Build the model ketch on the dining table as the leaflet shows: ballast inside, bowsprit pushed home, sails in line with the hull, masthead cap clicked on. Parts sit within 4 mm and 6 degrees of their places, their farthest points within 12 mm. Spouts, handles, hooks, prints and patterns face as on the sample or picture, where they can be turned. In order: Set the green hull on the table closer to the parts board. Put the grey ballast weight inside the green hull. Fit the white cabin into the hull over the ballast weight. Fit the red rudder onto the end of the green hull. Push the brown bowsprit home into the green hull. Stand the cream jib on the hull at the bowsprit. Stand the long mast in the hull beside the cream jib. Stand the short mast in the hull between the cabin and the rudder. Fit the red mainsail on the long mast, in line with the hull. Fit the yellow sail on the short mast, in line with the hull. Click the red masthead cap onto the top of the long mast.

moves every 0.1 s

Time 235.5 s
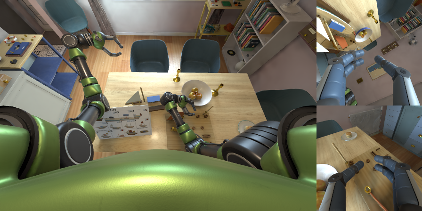C566 R566683316573549452447496415024t500479646i512520646m488520647e555655250 L442616394584554504532445577024t500521645i512480646m488481646e421629305 E500566

B494488514
B489478524
B485469532
B481461540
B478455548
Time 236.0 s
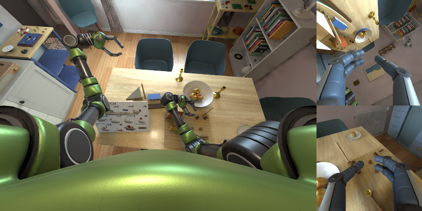C566 R567682317574549453448496415024t500479646i512520646m488520647e557654250 L442616393584554505531445577024t500521645i512480646m488481646e423628303 E500566

B476449554
B475445559
B474441563
B473439566
B472439566
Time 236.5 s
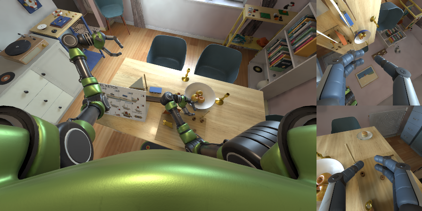C566 R565681319574549454449496414024t500479646i512520646m488520647e555654253 L438615393584554506530445578024t500521645i512480646m488481646e420627303 E500566

B472440565
B473441563
B475444559
B477450554
B480456548
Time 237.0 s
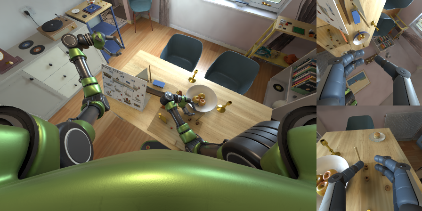C566 R568684322574549455450496414024t500479646i512520646m488520647e558656256 L441617396584554507530445578024t500521645i512480646m488481646e423630306 E500566

B482463541
B486470532
B489479523
B494488514
B498496505
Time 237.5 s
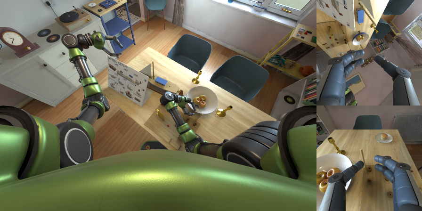C566 R564681318573549452447496415024t500479646i512520646m488520647e552654252 L440615395584555504532445577024t500521645i512480646m488481646e418627306 E500566

hold
hold
hold
hold
hold
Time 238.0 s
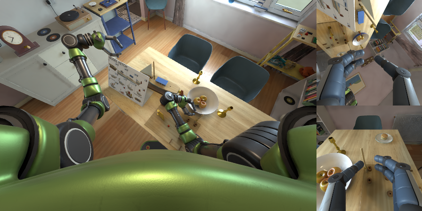C566 R566684318573549452447496415024t500479646i512520646m488520647e555657252 L441618396584554504532445577024t500521645i512480646m488481646e421630306 E500566

hold
hold
hold
hold
R501503499e500503501 L501502499e500503501
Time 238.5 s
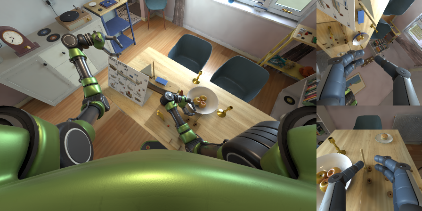C566 R565681317573549452447496415024t500479646i512520646m488520647e553654251 L440615395584554504532445577024t500521645i512480646m488481646e419627305 E500566

R501510498e500511501 L501509498e500510501
R501519498e500519501 L501518498e500519501
R501525499e499525501 L501525498e500524501
R501526499e499527501 L501526499e500526501
R501521500e499523501 L501521499e500522501
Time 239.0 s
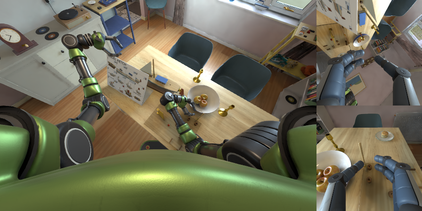C567 R563688318573549452447496415024t500479646i512520646m488520647e551660252 L438622395584554504532445577024t500521645i512480646m488481646e417634306 E500566

R501513499
hold
hold
hold
R500500499
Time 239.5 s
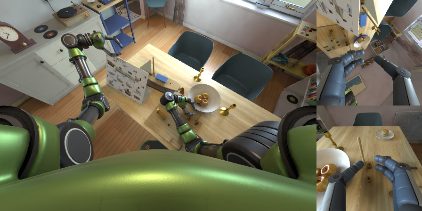C566 R560677321573549452447496415024t500479646i512520646m488520647e549650255 L436611399584554504532445577024t500521645i512480646m488481646e415623310 E500566

L501500499
hold
R501502498500499499500
R503505497500497497500
R504509494501493494500
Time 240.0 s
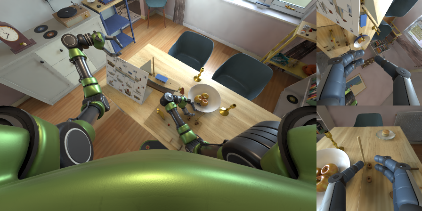C566 R561678321575547453448497414024t500479646i512520646m488520647e549650254 L436611399584554504532445577024t500521645i512480646m488481646e415624309 E500566

R506513491502488492500
R506516487503484491500
R507518485504480491500
R508519485504478490500
R508521486502478489500
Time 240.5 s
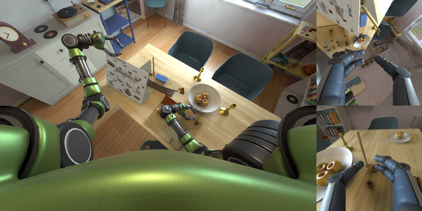C566 R563685316589538476471506404024t500479646i512520646m488520647e555650244 L436611399584554504532445577024t500521645i512480646m488481646e415624310 E500566

R508523489500479486500
R508525493498481484500
R508526497496483482500
R507525500495486482500
R506523501495489482500
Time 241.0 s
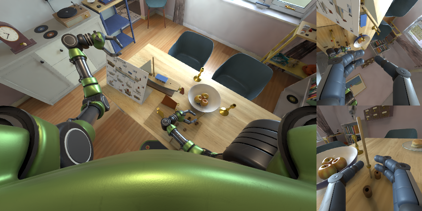C566 R566694315599515498497506400024t500479646i512520646m488520647e560649239 L436611399584554504532445577024t500521645i512480646m488481646e415623310 E500566

R505519502495492485500
R505515502496494488500
R506510502496496491500
R505507501
hold
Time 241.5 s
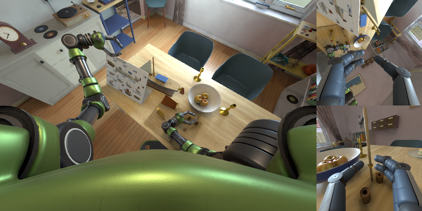C566 R568699316600500505505500400024t500479646i512520646m488520647e558650241 L436611399584554504532445577024t500521645i512480646m488481646e415624310 E500566

R501501499500499499500
R501500499
hold
hold
R506500499500500501500
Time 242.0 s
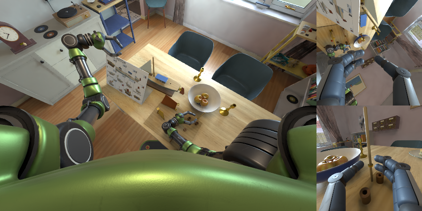C566 R568700317600499505505500400024t500479646i512520646m488520647e558650241 L436611399584554504532445577024t500521645i512480646m488481646e415624310 E500566

R512500499500501501500
R518500499
R520499499
R519499499
R515499499
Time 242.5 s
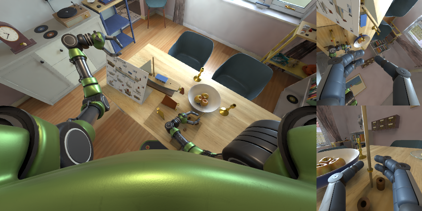C566 R575699317600500504504500400024t500479646i512520646m488520647e559649238 L436611399584554504532445577024t500521645i512480646m488481646e415624310 E500566

hold
R505500499
hold
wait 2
R500500499501500500500
Rt500505500i500496500m500495500
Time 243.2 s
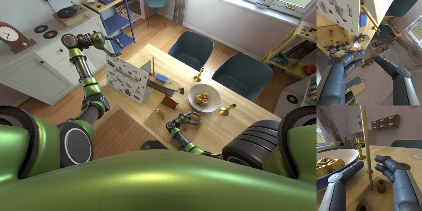C566 R577700317600500505505500400024t500479646i512520646m488520647e559649237 L436611399584554504532445577024t500521645i512480646m488481646e415623310 E500566

Rt500506500i500495500
Rm500495500
R501500499t500506500i500495500m500494500
Rt500506500i500495500m500495500
Rt500506500i500495500m500495500
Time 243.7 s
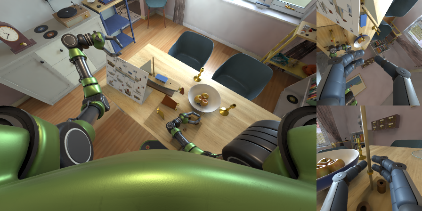C566 R577700317600500504504501400008t500488646i512513647m488512647e559649237 L436611399584554504532445577024t500521645i512480646m488481646e415623310 E500566

Rt500506500i500495500m500494500
Rt500501500i500495500m500499500
Rt500504498i500498499m500497498
Rt500508496i500495498m500494497
Rt500513494i500493496m500491496
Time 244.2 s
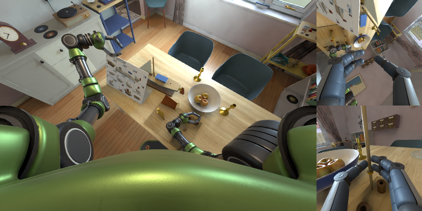C566 R577700317600500504504501400004t500489646i512511647m488511647e559649237 L436611399584554504532445577024t500521645i512480646m488481646e415624310 E500566

Rt500513494i500491496m500490496
hold
hold
R500493499
R500486499t500511495
R500480499
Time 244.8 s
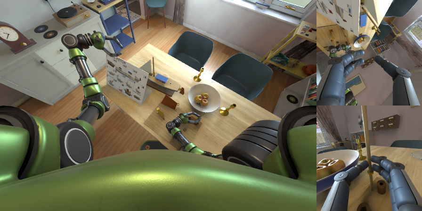C566 R577698316600500504504501400003t500491645i512511646m488511647e560649236 L436611399584554504532445577024t500521645i512480646m488481646e415624310 E500566

R500476500
R498473501501499501500
R494469505502497501500
R485465513503494503500
R475462522505492504500
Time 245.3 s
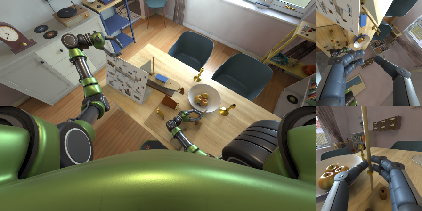C566 R575687318600501507507502400003t500491645i512511646m488511647e563648232 L436611399584554504532445577024t500521645i512480646m488481646e415624310 E500566

R467461530506490505500
R462462537507489506500
R460465541507489506500
R460468545507489506500
R461470547507490505500
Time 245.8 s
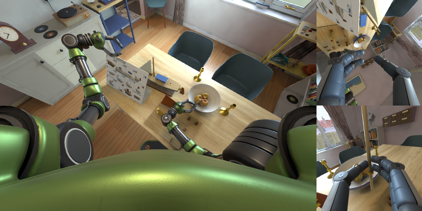C566 R560672334597508522521512403003t500491645i512511646m488511647e560649238 L436611399584554504532445577024t500521645i512480646m488481646e415623310 E500566

R461472550507490505500
R462475552507491504500
R463477553506492504500
R465480554505492503500
R465482556504492502500
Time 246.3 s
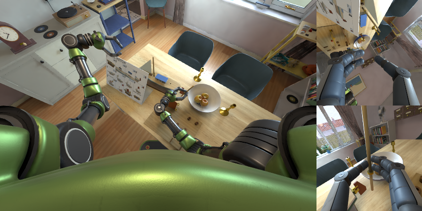C566 R544662356593511534531522408003t500491645i512511646m488511647e550650252 L436611399584554504532445577024t500521645i512480646m488481646e415624310 E500566

R466487557502491500500
R468492559500490498500
R471500560497490495500
R473508560494490492500
R476517556492489489500
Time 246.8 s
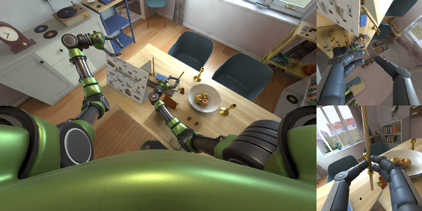C566 R531660380589508546543520412003t500491645i512511646m488511647e538647269 L436611399584554504532445577024t500521645i512480646m488481646e415624309 E500566

R480523551491489488500
R486526541491490489500
R490526531492492491500
R494523519494494494500
R497518510496496496500
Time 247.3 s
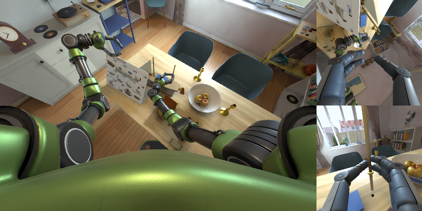C566 R524670397583501555555503417003t500491645i512511646m488511647e531642282 L436611399584554504532445577024t500521645i512480646m488481646e415624309 E500566

R499511504
hold
hold
hold
hold
R501503497
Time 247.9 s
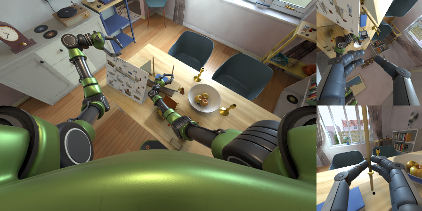C566 R524673399582500557557500418003t500491645i512511646m488511647e530641283 L436611399584554504532445577024t500521645i512480646m488481646e415624309 E500566

R501506496t500510496i500490496m500489496
R501508496
R501507496
hold
hold
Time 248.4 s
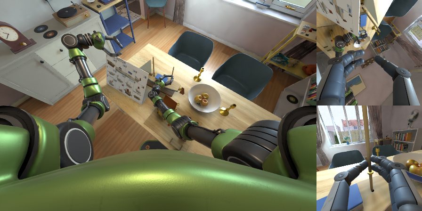C566 R524676398582500557557500418003t500490645i512511646m488510647e530641284 L436611399584554504532445577024t500521645i512480646m488481646e415624309 E500566

hold
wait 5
R501498499499500500500
R501497498498499499500
hold
hold
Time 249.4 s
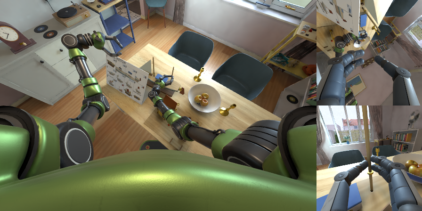C566 R524675398582500558558498418003t500490645i512511646m488510647e530641283 L436611399584554504532445577024t500521645i512480646m488481646e415624309 E500566

R501499499500500500500
hold
hold
hold
hold
R500500499501500500500
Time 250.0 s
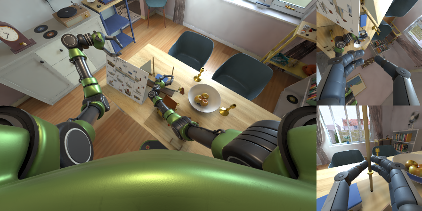C566 R524675398582500558558498418003t500490645i512511646m488510647e530641283 L436611399584554504532445577024t500521645i512480646m488481646e415624309 E500566

R500501499
R500503499
R501504499
R501504499
hold
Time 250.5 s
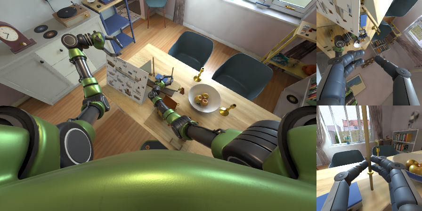C566 R523677398582500558558499418003t500490645i512511646m488510647e530641284 L436611399584554504532445577024t500521645i512480646m488481646e415624309 E500566

R501501499500501500500
hold
hold
hold
hold
R502503498t500519490i500484492m500484492
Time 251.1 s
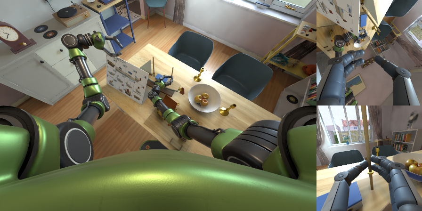C566 R523677398582500557557498418003t500490645i512510646m488510647e529640285 L436611399584554504532445577024t500521645i512480646m488481646e415624309 E500566

R502505498500500501500t500529483i500476487m500475487
Rt500531480i500474485m500473485
hold
hold
Rt500529481
hold
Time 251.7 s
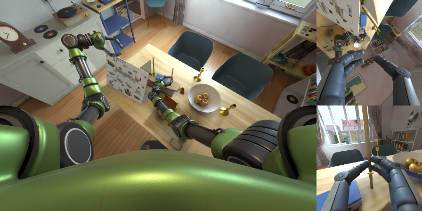C566 R523678398582500557557499418001t500491645i512510646m488510646e529640285 L436611399584554504532445577024t500521645i512480646m488481646e415624309 E500566

hold
R501504499
R502509499500500501500
R502512499
R502514499499500501500
R502513499
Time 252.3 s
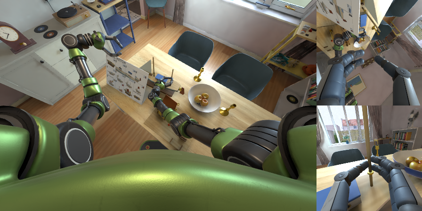C566 R524681398582501557557499418001t500491645i512510646m488510646e528639287 L436611399584554504532445577024t500521645i512480646m488481646e415624309 E500566

R502511500499500501500
hold
hold
hold
hold
R501500498
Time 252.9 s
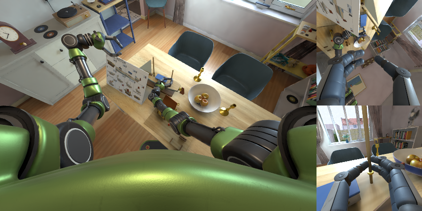C566 R524684398582502557557499418001t500492644i512510646m488510646e527638289 L436611399584554504532445577024t500521645i512480646m488481646e415624310 E500566

R501499498
hold
Rt500522488i500480490m500479490
R502499499t500508496i500493497m500493497
Rt500499500i500501500m500501500
Rt500498500i500502500m500502500
R501499499t500497500i500503500m500503500
Rt500497500i500504500m500504500
